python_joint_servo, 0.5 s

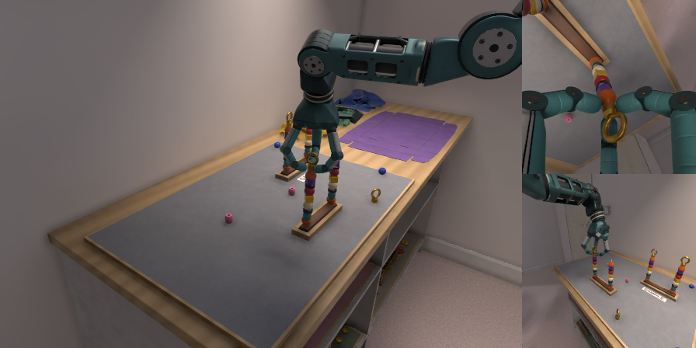R joints -13 43 48 -27 -87 -98, 591 100 168, -9 21 -97, -35 91 23, 19, tips 0 -18 136, 15 9 137, -16 9 137. Torso joints 836. Base. Camera 259 738 510, 52 -73 -44, -81 -59 2
arm.servo_j([-0.224, 0.743, 0.833, -0.464, -1.513, -1.704])
arm.gripper.move(0.019)
arm.move_thumb(0.000, -0.018, 0.136)
arm.move_index(0.015, 0.009, 0.137)
arm.move_middle(-0.016, 0.009, 0.137)
torso.move(0.836)
base.move(0.000, 0.000, 0.000)

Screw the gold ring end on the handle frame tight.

arm.servo_j([-0.220, 0.707, 0.901, -0.426, -1.401, -2.001])
arm.gripper.move(0.014)
arm.move_thumb(0.000, -0.014, 0.136)
arm.move_index(0.012, 0.007, 0.137)
arm.move_middle(-0.013, 0.007, 0.137)
